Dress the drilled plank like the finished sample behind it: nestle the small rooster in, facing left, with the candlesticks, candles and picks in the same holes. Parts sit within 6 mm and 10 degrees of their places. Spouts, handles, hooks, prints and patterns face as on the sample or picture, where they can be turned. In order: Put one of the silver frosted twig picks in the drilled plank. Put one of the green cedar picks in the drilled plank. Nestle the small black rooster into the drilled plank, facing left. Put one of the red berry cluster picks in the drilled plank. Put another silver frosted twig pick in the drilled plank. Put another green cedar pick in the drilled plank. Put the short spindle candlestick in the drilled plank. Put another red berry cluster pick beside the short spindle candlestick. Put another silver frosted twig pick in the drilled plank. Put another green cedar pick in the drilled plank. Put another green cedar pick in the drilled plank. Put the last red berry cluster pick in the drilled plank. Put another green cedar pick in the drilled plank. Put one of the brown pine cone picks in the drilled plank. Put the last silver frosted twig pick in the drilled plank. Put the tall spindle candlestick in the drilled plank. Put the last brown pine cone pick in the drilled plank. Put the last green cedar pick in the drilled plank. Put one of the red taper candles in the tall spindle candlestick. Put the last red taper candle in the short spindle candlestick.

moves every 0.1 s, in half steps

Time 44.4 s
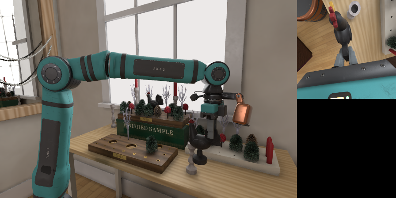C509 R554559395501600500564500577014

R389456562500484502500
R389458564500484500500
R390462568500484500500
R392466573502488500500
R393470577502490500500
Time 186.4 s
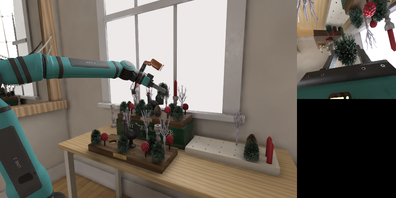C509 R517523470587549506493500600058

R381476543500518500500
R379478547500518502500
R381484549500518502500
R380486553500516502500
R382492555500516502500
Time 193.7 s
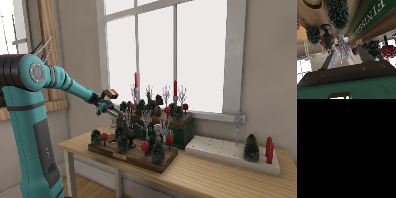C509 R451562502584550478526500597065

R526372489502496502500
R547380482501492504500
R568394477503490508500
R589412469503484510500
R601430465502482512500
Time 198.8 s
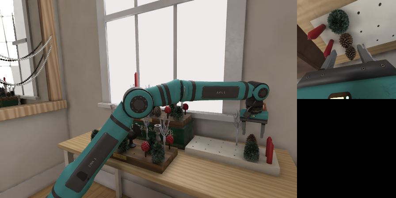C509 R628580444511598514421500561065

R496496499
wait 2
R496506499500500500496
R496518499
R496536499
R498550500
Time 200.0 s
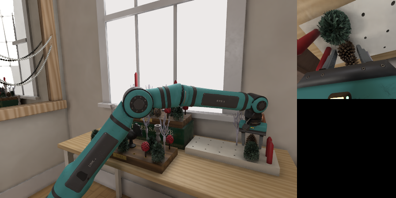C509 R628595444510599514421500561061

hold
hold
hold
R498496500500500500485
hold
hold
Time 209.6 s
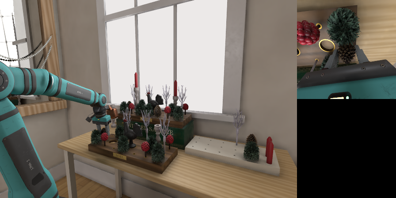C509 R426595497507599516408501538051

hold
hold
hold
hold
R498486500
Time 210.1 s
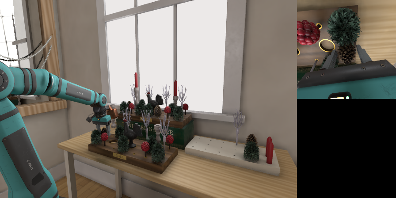C509 R426595497507599516407500538061

R498472500
R500446498
R502424498
R508398497500500502500
R514382498500498502500
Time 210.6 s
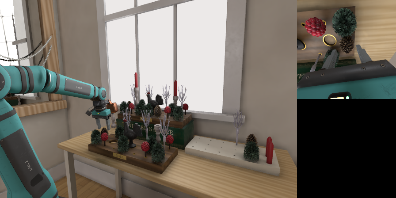C509 R426583497507599516407500538061

R527372495498496502500
R537370493496494501500
R553374493494490501500
R564382490492488503500
R574390490490486503500
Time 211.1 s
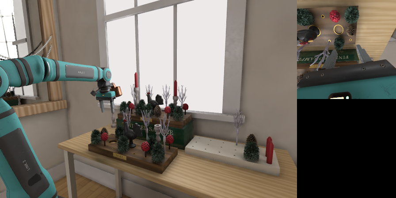C509 R436555496504599513405500532061

R582396489488484502500
R590402488486482502500
R597408486485480504500
R603414485483478504500
R607420484484478502500
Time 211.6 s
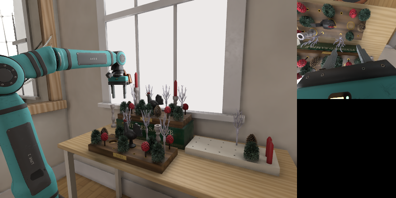C509 R455534493500600504402499519061

R611428484482478502500
R615434485482476500500
R617440485482476500500
R621444484482474500500
R621448482480474499500
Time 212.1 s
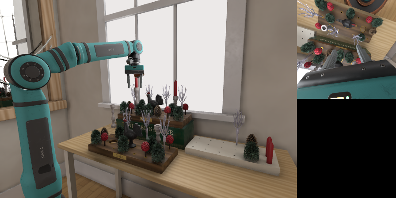C509 R481519490500600491400500501061

R625452482480474499500
R625458482480474497500
R627462482480474495500
R627466482478474495500
R629470483478472495500
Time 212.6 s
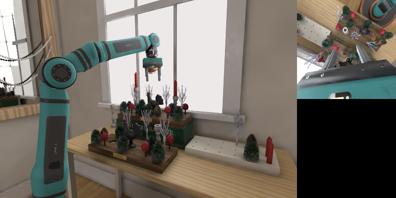C509 R508509487504597477402500481061

R631476483478472495500
R631480483481472493500
R631482483481472491500
R631486485481472491500
R633490485479472489500
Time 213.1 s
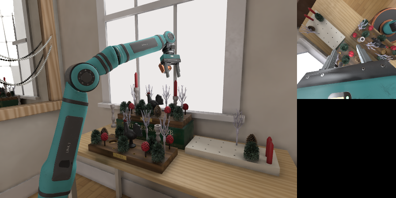C509 R537505483514593465408500461061

R633496485481472489500
R633502483481472487500
R633506483481472487500
R631512485481472487500
R631518485483472488500
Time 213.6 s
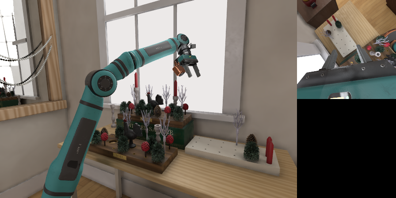C509 R567505480529586458418500443061

R629526487484472486500
R627534484486474486500
R623544488486474486500
R619558487488476486500
R608572490488478486500
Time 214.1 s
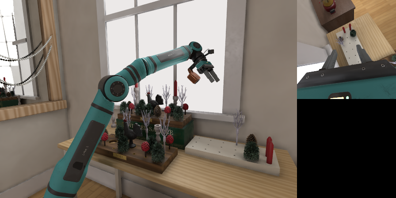C509 R593512477543579456429500429061

R596586490490480487500
R575602494493484491500
R555616495495488493500
R533628498499492496500
R514634500
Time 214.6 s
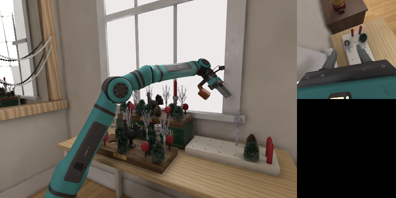C509 R612537475554572457439499421061

R502634500
R496632499
R496620501
R496604499
R496496499500500500500
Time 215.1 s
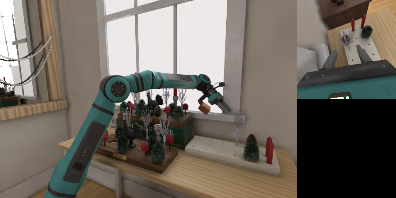C509 R613557475555572458439500421061

hold
hold
hold
hold
R496496497500492500469
R495498495500484500500
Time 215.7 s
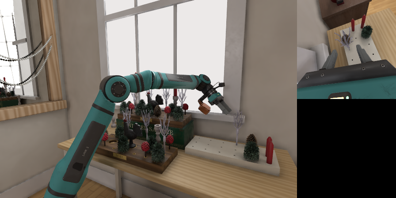C509 R613557475556572458440500420051

R491498489500474498500
R490502487500466498500
R490506485500462500500
R490514487500460500500
R491528489500462500500
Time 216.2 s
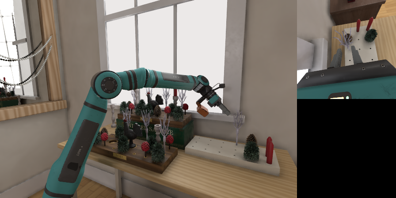C509 R611559472564572473461500408030

R491542489502466500500
R491550489502470500500
R493552491500472500500
R493542493500478500500
R495528493500486500500
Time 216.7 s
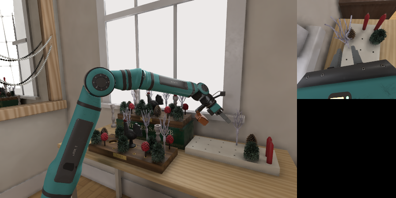C509 R610570470569572489484500401030

R494514497500492500500
R496504499
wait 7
R496496499
hold
hold
R502500500
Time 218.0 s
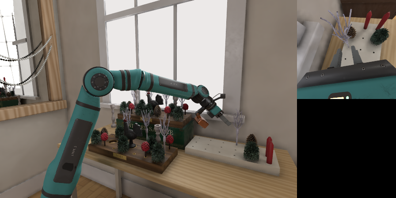C509 R610572470569572491487500401030

R510508497
R523522495
R533536492
R541544493
R543544494
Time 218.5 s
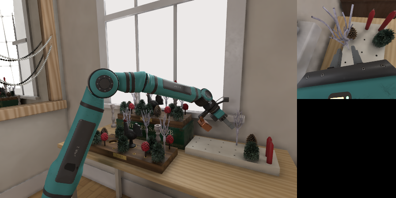C509 R616578469569572491487500401030

R539540493
R533532494
R523522495
R516516498
R508506499
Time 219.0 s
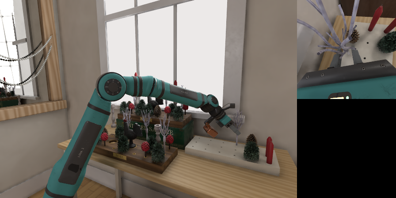C509 R623585468569572491487500401030

hold
hold
hold
R498498500500500500479
hold
hold
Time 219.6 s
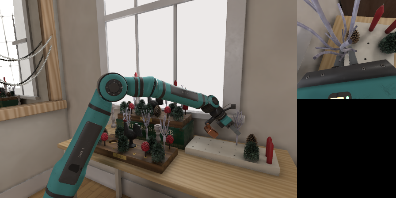C509 R624586468569572491487500401012

hold
hold
R496496499500500500496
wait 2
R498486500
R498474500
R498460500
R496452499
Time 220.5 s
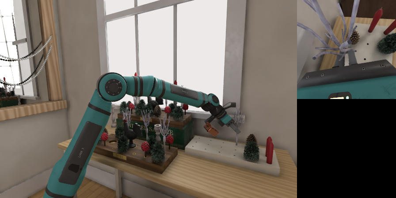C509 R624583468569572491487500401012

R494440499
R490428499
R470412498
R448400499
R419398500
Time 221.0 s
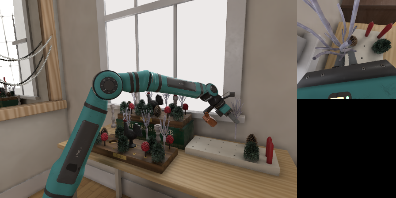C509 R620567468569572491487500401012

R405404502
R395414502
R389420502
R385426503
R382428505
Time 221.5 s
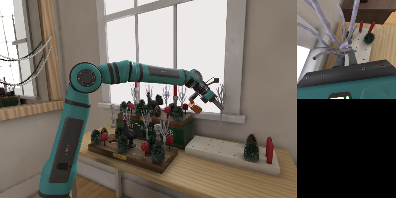C509 R597549468569572491487500401012

R382432507
R380436510
R378440510
R375442512
R375444514
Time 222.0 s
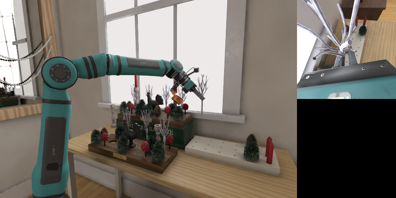C509 R571535470569572491487500401012

R375448518
R374450520
R372454520
R372454522
R372458524
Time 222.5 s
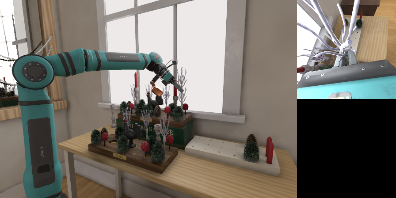C509 R543524474569571491487500401012

R373462528
R373464530
R373466530
R371470532
R373474534
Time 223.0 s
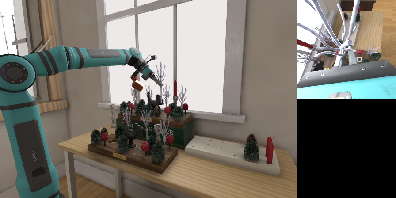C509 R515517480569571491487500401012

R372478538
R372484540
R372488542
R373494544
R373498546
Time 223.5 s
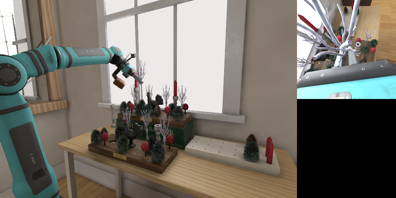C509 R487514489569571491487500401012

R374506550
R376514550
R378526553
R382538553
R386552552
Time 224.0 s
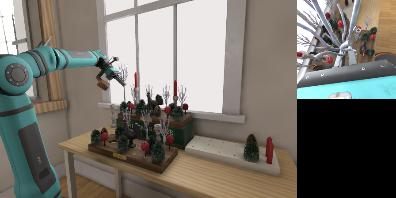C509 R460517500569571491487500401012

R395566549
R405580544
R420596540
R437610534
R452622526
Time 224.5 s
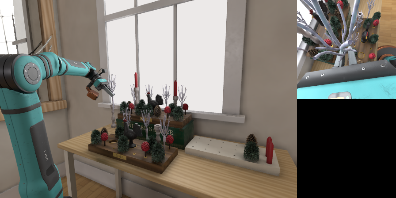C509 R440536510570571491487500401012

R470628514
R483630506
R494626501
R498618500
R500596498
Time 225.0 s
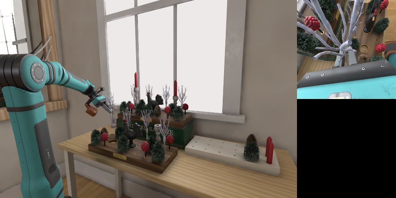C509 R436562512569571491487500401012

R500574498
R498550498
R498536498502500500500
R498520498
hold
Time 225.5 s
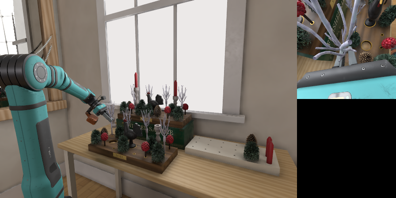C509 R436577512569572491487500401012

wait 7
R503498496
hold
hold
R500498498
hold
hold
hold
R501500496
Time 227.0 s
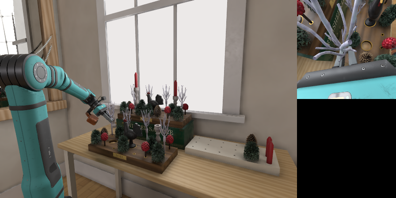C509 R436577512569572491487500401012

R501502496
R501504496
R498506498
R498508498
R500510498
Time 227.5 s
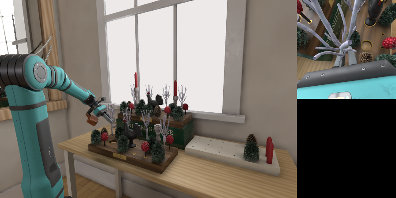C509 R436578511569572491487500401012

R500512498
R500512498
R500512498
R500510498
R500510498
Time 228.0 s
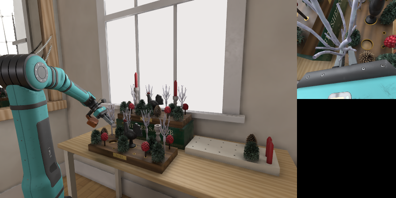C509 R436581511569572491487500401012

R500512498
R500512498
R501512496
R503510496502500502500
R505508495
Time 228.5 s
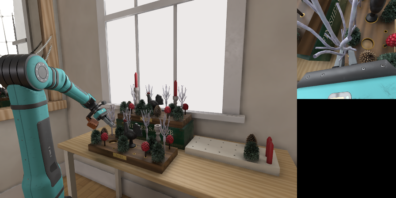C509 R436584511569572491487500401012

R505504495
R503502496
R501500496500500500500
hold
hold
R500498498500500500500
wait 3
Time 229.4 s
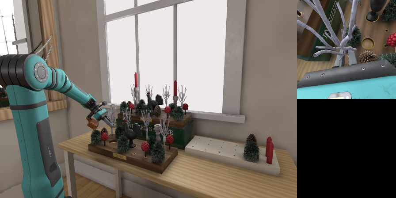C509 R437585511568573492487501401012

R500498498500500500518
hold
hold
hold
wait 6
R492490499
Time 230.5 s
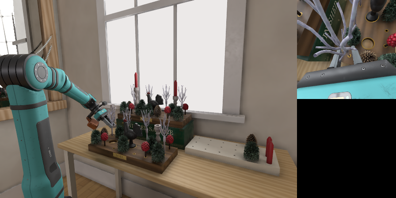C509 R437585511568573492487501401030

R484480500498500500500
R467464502
R457452502
R447444505
R447442505
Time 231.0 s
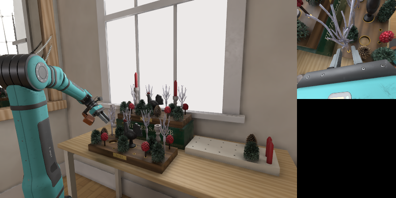C509 R428576512568573491487500401030

R448460509500500502500
R450480516499500504500
R441498533501500508500
R427502551502498512500
R414494569504498519500
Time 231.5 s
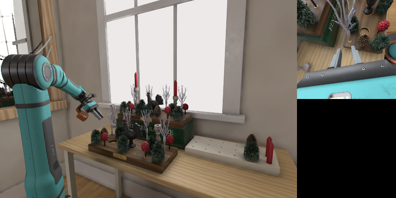C509 R415573519564576492488500401030

R411484581503496523500
R413472592503496527500
R421466599502494529500
R436460605504494533500
R452456609504494533500
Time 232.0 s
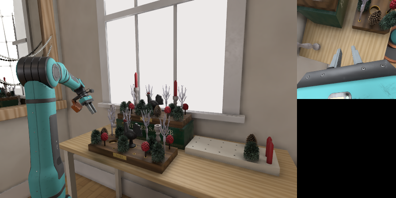C509 R397567540547588496492500400030

R473454613504494535500
R491454618504494535500
R515456619504494535500
R533456615504494533500
R554462610502494531500
